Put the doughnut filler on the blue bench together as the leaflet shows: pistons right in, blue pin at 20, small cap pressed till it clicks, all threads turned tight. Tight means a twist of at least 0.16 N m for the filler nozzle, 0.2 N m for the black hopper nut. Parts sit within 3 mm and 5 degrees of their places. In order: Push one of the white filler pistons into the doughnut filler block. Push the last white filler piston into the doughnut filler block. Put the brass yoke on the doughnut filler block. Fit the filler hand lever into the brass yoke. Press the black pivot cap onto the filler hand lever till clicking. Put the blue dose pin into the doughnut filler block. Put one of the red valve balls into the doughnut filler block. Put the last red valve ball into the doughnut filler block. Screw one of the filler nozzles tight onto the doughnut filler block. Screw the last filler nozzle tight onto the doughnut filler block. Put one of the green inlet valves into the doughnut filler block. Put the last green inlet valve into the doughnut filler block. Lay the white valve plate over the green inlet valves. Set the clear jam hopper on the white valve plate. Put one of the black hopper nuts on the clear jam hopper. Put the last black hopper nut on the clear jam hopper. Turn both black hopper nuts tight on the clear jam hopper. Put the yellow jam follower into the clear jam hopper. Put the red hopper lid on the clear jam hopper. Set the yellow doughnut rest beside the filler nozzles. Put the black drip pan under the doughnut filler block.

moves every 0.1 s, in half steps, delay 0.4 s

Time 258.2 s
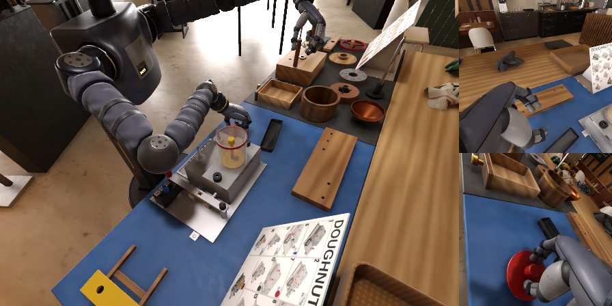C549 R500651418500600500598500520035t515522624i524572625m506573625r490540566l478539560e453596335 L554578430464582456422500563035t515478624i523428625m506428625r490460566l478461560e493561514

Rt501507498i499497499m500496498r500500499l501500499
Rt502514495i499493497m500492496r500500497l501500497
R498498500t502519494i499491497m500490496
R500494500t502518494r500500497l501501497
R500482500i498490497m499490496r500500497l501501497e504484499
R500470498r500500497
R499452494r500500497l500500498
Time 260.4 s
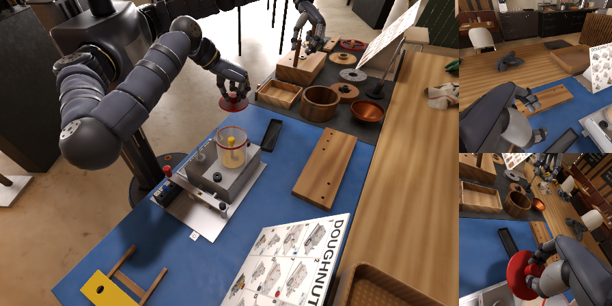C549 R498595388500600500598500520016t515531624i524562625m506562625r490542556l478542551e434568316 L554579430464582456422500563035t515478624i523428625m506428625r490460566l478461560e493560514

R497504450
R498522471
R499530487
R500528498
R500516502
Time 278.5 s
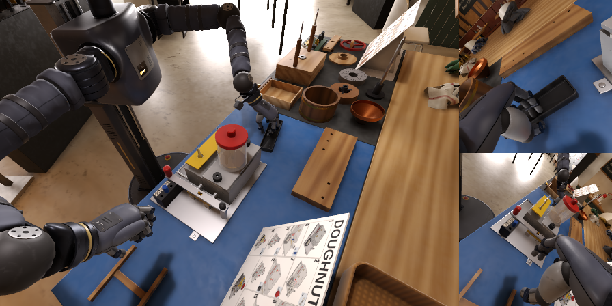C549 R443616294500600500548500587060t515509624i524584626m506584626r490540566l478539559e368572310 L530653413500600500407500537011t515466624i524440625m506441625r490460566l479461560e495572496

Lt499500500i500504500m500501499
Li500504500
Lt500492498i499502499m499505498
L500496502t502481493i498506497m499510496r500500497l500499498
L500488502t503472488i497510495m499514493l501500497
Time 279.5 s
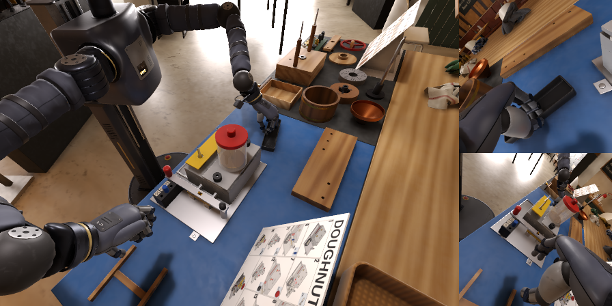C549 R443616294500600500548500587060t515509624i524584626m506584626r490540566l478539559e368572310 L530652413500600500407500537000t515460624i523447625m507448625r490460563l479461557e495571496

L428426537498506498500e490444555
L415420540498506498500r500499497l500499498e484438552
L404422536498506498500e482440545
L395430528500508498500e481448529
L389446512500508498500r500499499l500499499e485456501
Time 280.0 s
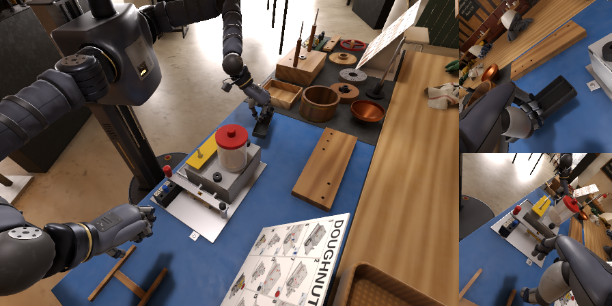C549 R443616294500600500548500587060t515509624i524584626m506584626r490540566l478539559e368572310 L520636418502600499408502539000t516460624i525447625m506449626r490459559l479460554e494561503

L385464492500506498500e493464468
L386488468500506498500e500478426
L389510448498508498500e503494394
L401532430498508498500e500512371
L418546418498508498500e494536363
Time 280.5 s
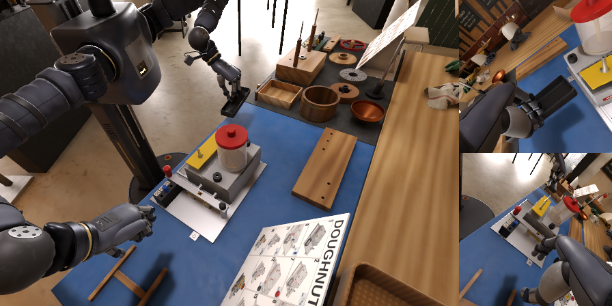C549 R443616294500600500548500587060t515509624i524584626m506584626r490540566l478539559e368571310 L492618425506600497411506545000t516460624i525447625m506449626r490458557l478459551e490546512

L434558411498506498500e501588379
L446564410498506500500e502632402
L459562419496506499500e494638427
L468558431497506497500e480626442
L479556448e479612465
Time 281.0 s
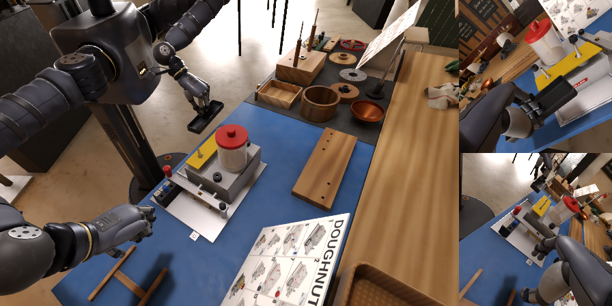C549 R443616293500600500548500587060t515509624i524584626m506584626r490540566l478539559e368571310 L465624407509600496415510551000t516460624i525447625m506449626r490458556l478458551e489547483

L491550465498502498500e483594486
L502542482e487574501
L505534495498502500500e493554511
L504518501e496532509
L502504500e499510504
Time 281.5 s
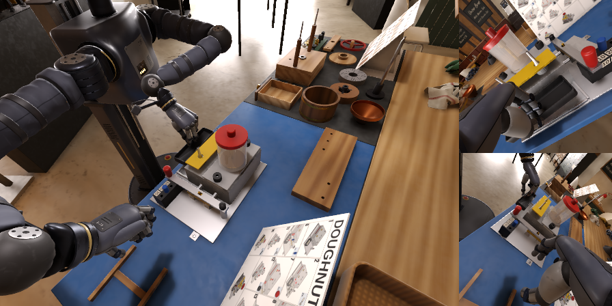C549 R443616293500600500548500587060t515509624i524584626m506584626r490540566l478539559e368571310 L456641388509599494417511554000t516460624i525447625m506449626r490458556l478458551e486581463

hold
hold
L505502497500502498500
L510502494500506498500e500512508
L512502494502508498500t502473488m498515491r499499499e501518513
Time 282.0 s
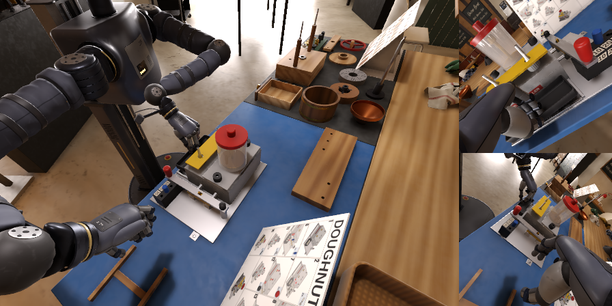C549 R443616294500600500548500587060t515509624i524584626m506584626r490540566l478539559e368571310 L457647386510599493417512555000t516460624i525447625m506449626r490458556l478458551e484593464

L512504494502506498500e500516510
L507510497500504498500e496520507
L502518500e494528509
L500520500e494526507
L500516500e494524507
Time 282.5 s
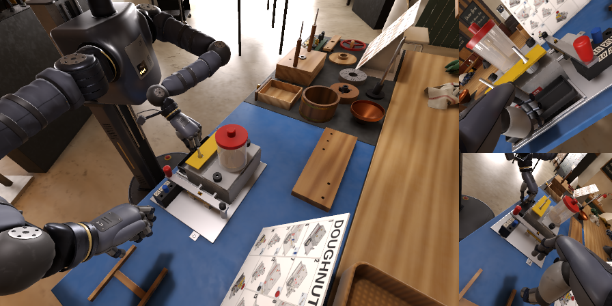C549 R443616294500600500548500587060t515509624i524584626m506584626r490540566l478539559e368571310 L459647385511599494419512558000t516460624i525447625m507449626r490458556l478458551e484595466

L500510502
hold
hold
L500500500t501479491i497509496m497511494e499508504
Lt500493498i499503499m499504498e495516505
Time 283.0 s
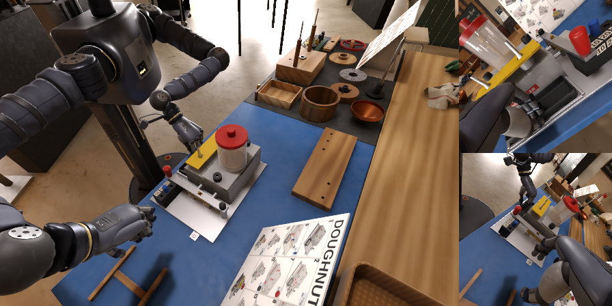C549 R443616294500600500548500587060t515509624i524584626m506584626r490540566l478539559e368571310 L459651385511599494421513560000t516460624i525448625m508449626r489457556l478458551e483602467

Lt500501500i500499500m501499500e495518505
Lt500502500i500498500m502498500e495518505
Lt500503500i500497500m501497500e493520505
L498498500t500504500i500496500m500496500e494518507
Lt499507500i500493500m500491499r500502504l501502502e493518505
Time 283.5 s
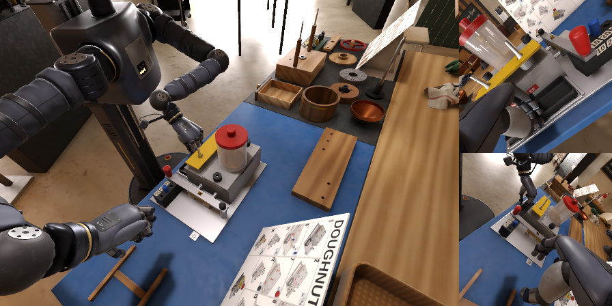C549 R443616294500600500548500587060t515509624i524584626m506584626r490540566l478539559e368571310 L459651385511599494421513559000t516461625i525447625m507448626r489457556l478458551e482604468

Lt499504500i499495500m499493499r500501504l501503503
L500492502r500502507l500502505e495514505
L500484502m499499500e493516505
L498480502r500500504l501500503e493514503
L497476503r500500502l501500502e494508499
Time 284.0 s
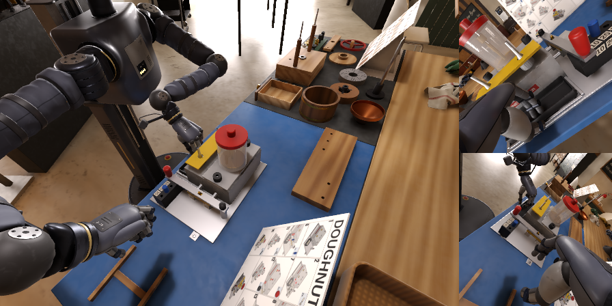C549 R443616294500600500548500587060t515509624i524584626m506584626r490540566l478539559e368571310 L459651385511599494421513559013t516468625i525440625m508440625r490459558l478460552e480609469

L497472505500498502500r500500502
L500468510502496502500l500500502
L508468520502494502500r500500501
L515472532502492502500e519480517
L523476544502492502500e524478530
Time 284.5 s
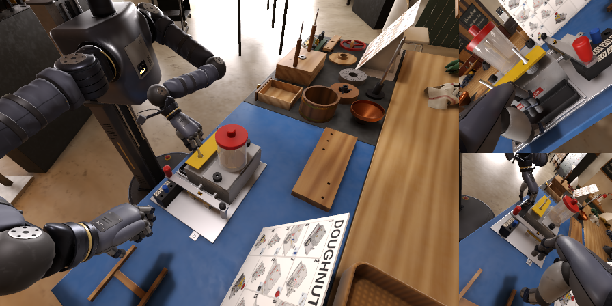C549 R443616294500600500548500587060t515509624i524584626m506584626r490540566l478539559e368571310 L459646385511599494420513559015t515468625i524439625m507438625r490460564l479461558e479612470

L530476548501490504500e522482538
L539470546503488505500e529466537
L548462542503486505500e533452536
L553456530503486505500e532440532
L555452521503488505500e531426527
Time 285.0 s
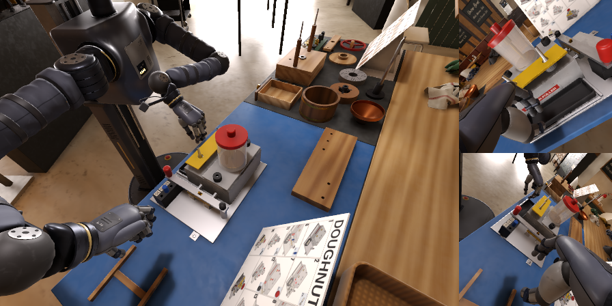C549 R443616294500600500548500587060t515509624i524584626m506584626r490540566l478539559e368571310 L463638394509600496416510554015t515468625i524439625m507438625r490460566l478461559e482609473

L557452509503486505500e527418518
L560454499501486506500e520416513
L559458491501488506500e514426511
L554462486501490504500e506454501
L544470485502492502500e501476494
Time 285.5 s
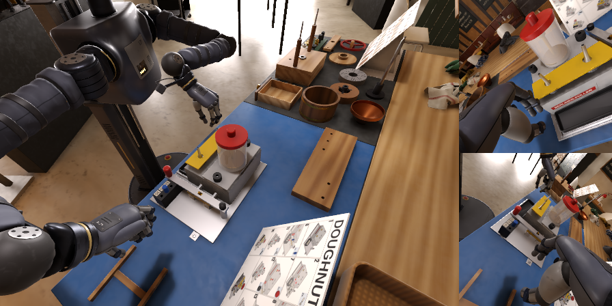C549 R443616294500600500548500587060t515509624i524584626m506584626r490540566l478539559e368571310 L476627402505600499410505543015t515468625i524439625m507438625r490460566l478461559e490595483

L531478489500494502500
L518488494
hold
hold
hold
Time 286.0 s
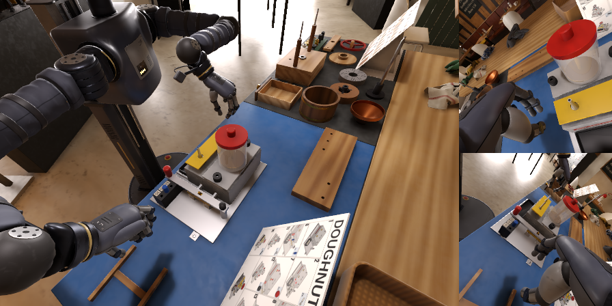C549 R443616294500600500548500587060t515509624i524584626m506584626r490540566l478539559e368571310 L490617400500600500406500534015t515468625i524439625m507438625r490460566l478461559e493579484

hold
hold
hold
hold
hold
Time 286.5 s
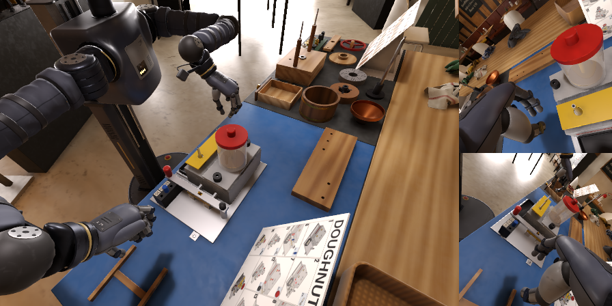C549 R443616294500600500548500587060t515509624i524584626m506584626r490540566l478539559e368571310 L492616399500600500406500533015t515468625i524439625m507438625r490460566l478461559e493578484

hold
hold
hold
hold
hold
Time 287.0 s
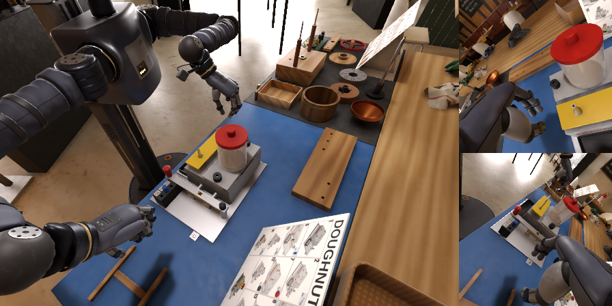C549 R443616294500600500548500587060t515509624i524584626m506584626r490540566l478539559e368571310 L492616399500600500406500533015t515468625i524439625m507438625r490460566l478461559e493578484

done
